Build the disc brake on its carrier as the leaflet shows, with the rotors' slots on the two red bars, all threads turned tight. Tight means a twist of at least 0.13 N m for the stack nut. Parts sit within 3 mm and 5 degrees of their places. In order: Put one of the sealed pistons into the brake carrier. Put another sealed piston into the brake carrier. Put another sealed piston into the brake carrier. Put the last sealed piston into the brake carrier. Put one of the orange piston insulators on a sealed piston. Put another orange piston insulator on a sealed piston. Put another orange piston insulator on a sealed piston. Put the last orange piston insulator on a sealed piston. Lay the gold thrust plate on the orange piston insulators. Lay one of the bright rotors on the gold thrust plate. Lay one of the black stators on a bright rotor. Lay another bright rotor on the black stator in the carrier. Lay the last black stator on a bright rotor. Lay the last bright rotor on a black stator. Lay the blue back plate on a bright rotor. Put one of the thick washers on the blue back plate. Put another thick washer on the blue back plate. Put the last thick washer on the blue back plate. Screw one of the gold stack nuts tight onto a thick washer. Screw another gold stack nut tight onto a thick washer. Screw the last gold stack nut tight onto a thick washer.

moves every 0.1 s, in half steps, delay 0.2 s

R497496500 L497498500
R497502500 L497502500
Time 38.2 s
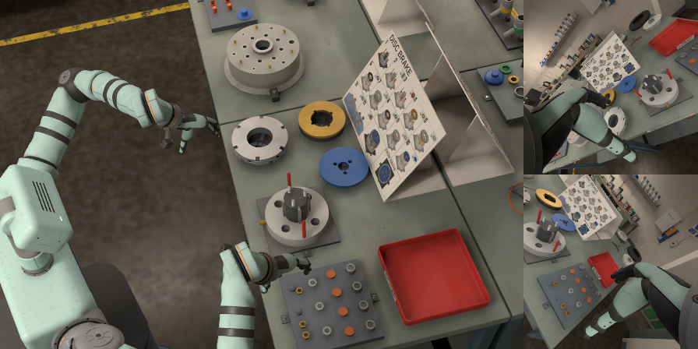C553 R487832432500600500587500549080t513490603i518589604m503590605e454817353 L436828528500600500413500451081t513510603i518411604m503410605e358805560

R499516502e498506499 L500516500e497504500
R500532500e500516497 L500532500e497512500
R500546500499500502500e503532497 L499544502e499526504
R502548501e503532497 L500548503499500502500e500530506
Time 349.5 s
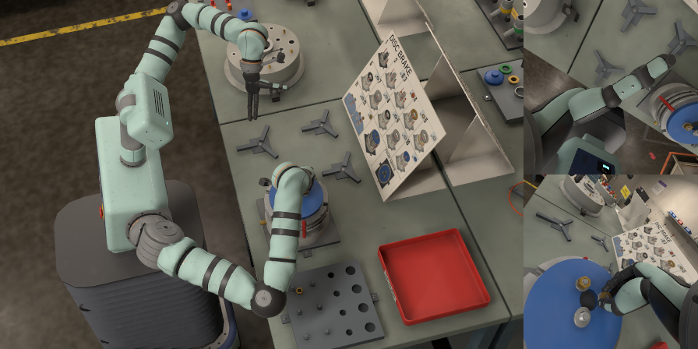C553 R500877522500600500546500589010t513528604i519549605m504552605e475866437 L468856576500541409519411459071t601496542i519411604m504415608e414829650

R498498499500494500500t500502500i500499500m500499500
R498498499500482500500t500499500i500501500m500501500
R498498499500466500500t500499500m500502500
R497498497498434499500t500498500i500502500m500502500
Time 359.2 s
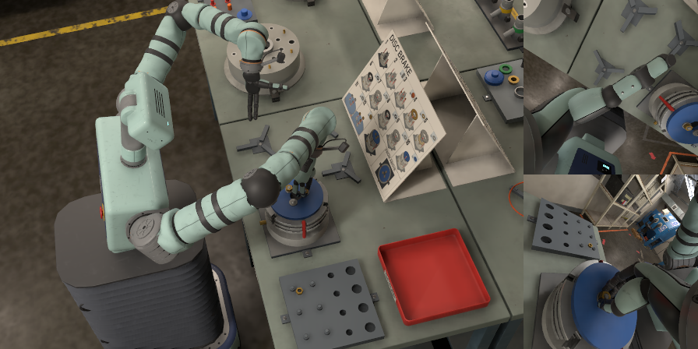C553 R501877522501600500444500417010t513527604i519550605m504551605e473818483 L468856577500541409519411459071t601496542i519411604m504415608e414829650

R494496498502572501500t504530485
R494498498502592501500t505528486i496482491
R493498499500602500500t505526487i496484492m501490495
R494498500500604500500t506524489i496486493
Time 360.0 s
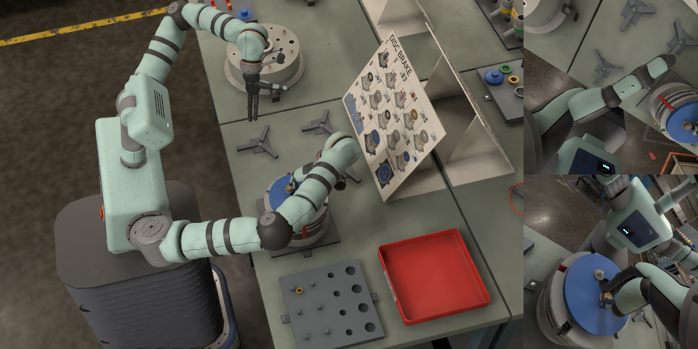C553 R501877521500600499403500522010t510528604i517549605m503553605e480834465 L468856576500542409518411459071t601496542i519411604m504415608e414829650

R499496507502564501500
R502496507501562498500
R502496507501558498500t514523490i499489495
R502496504500552500500
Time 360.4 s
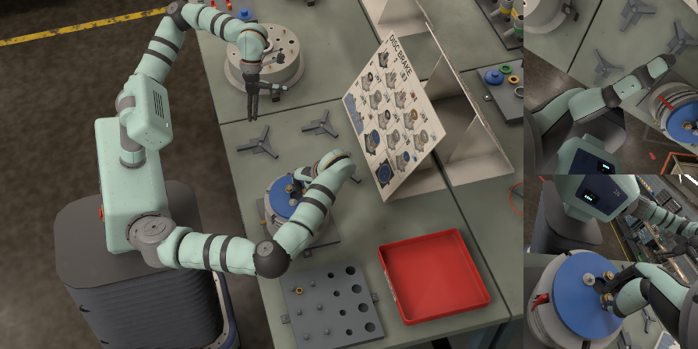C553 R500877521500600500428500569009t505528603i518547605m504553605e478840450 L468856576500542409518411459071t601496542i519411604m504415608e414829650

R500496500501540498500t516524491i499486494m500490496
R498496499501528498500
hold
R498498499500504500500t517522491
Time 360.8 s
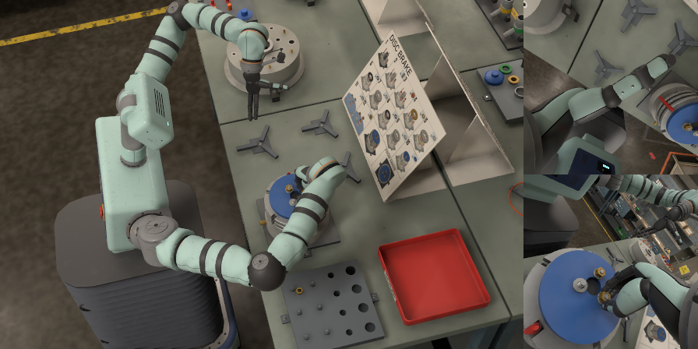C553 R501877522500600500455500589008t506529603i520549605m504551605e475841442 L468856577500541409519411459071t601496542i519411604m504415608e414829650

Rt517521491m500492496
Rt517519493i497487495m500493497
R497496497501502498500
Rt516518493
Rt516517494m501494497
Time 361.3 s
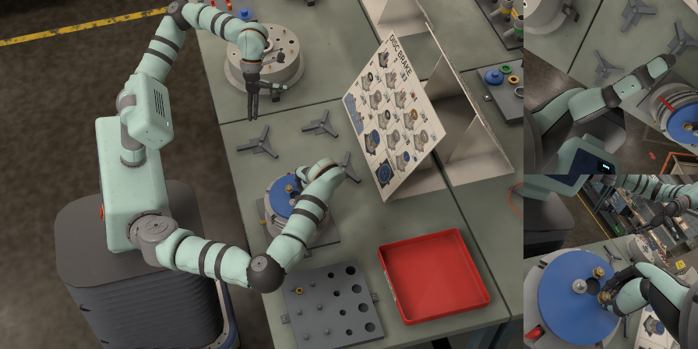C553 R501877522500600500458500591008t506529603i520549605m503551605e475841441 L468856576500541409519411459071t601496542i519411604m504415608e414829650

R497498500t509514496i498490497m501495498
R500498500498498499500t494504499i500497499m500498499
R502498501498496499500t490498500i501502500m500499500
R503498500500496500500t490494501i501504500m500501500
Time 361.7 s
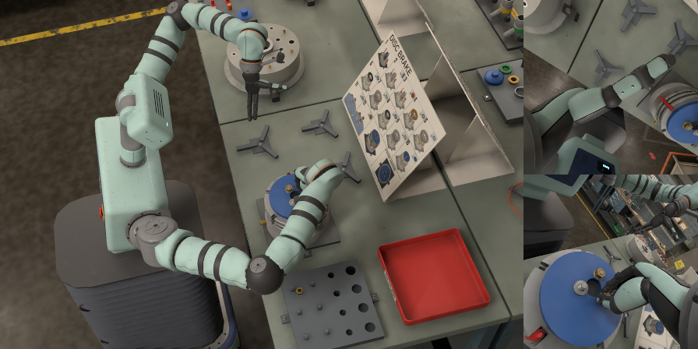C553 R500877522500600500459500591005t520532603i518547605m503552605e474841440 L468856576500541409518411459071t601496542i519411604m504415608e414829650

R503498500500494500500t490495500i501504500m500502500
R500498503500484500500t492496499i500504500m500502499
R496498502500470500500t495494499i500507500m500505499
R494498500500444500500t500494500i499507500m500505500
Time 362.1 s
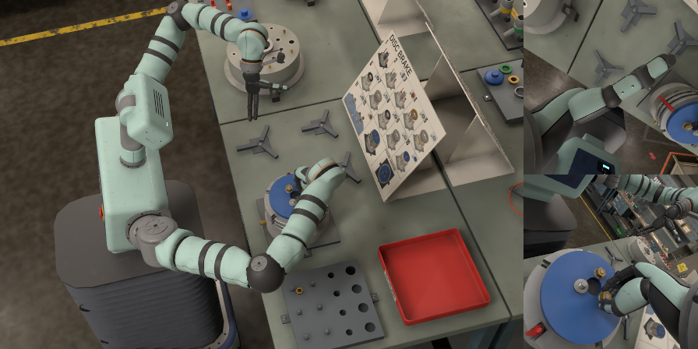C553 R501877522500600500454500589014t511526604i520552605m503554605e475841441 L468856576500541409519411459071t601496542i519411604m504415608e414829650

R496496499498420499500t502496500i499505500
R498496499498408499500t504499501i499501500m501501501
R497496500500408500500i499500500
R497496500500426500500
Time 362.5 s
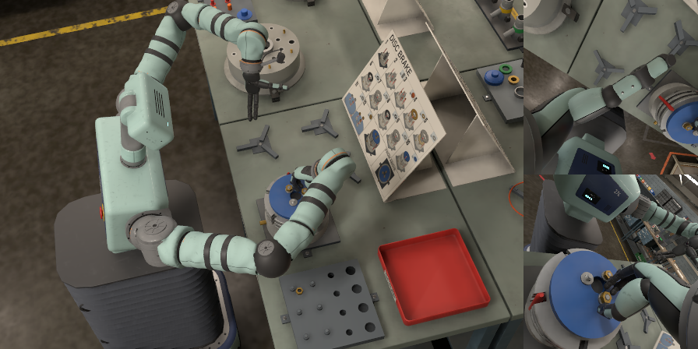C553 R500877522500600500418500557026t510520604i519559605m503558605e478840450 L468856576500542409519411459071t601496542i519411604m504415608e414829650

R497496500500444500500
R497496500498468499500
R497496497498490499500
R497498497
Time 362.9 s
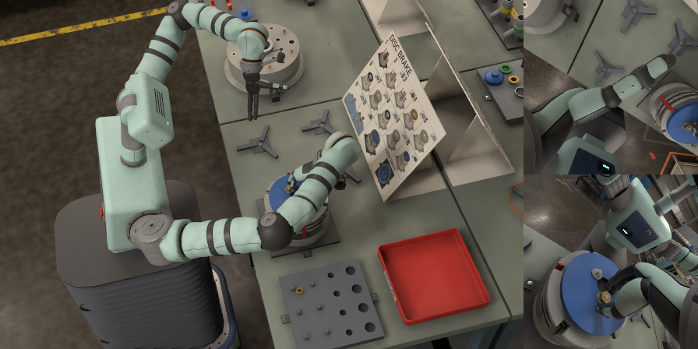C553 R501877522500600501401499510025t512520605i518558605m504558606e480835464 L468856577500541409519411459071t601496542i519411604m504415608e414829650

hold
hold
hold
R497498497500502500500t501498500i500502500m500503500
R497498497500504500500
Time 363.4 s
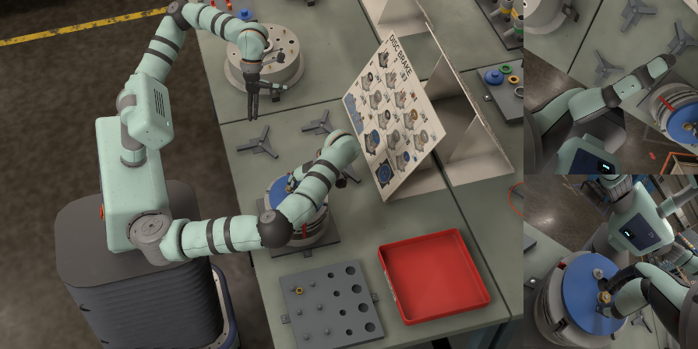C553 R501877522500600500400500509025t512520605i518558605m504558606e480834465 L468856576500541409519411459071t601496542i519411604m504415608e414829650

R496498499500506500500
R496496499500506500500
R497490497m500502500
R498484499
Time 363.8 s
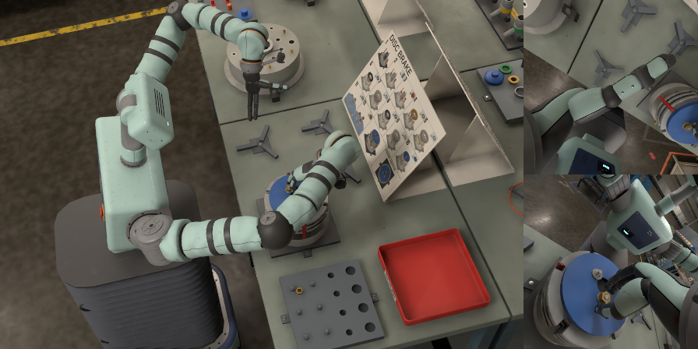C553 R501877522500600500401500512029t513518605i518560605m504560605e480834465 L468856576500541409519411459071t601496542i519411604m504415608e414829650

R497472500501498498500
R496466499500496500500
R497470497500494500500m500499500
R498476499500494500500
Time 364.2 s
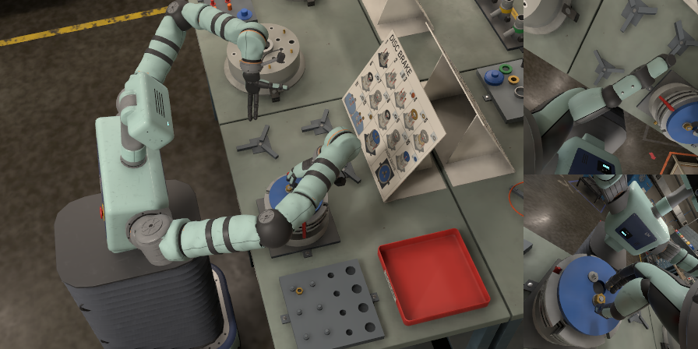C553 R501873522500600500401500512030t513518605i518560605m504561605e480833465 L468856576500541409519411459071t601496542i519411604m504415608e414829650

R497486500
hold
R497498497
hold
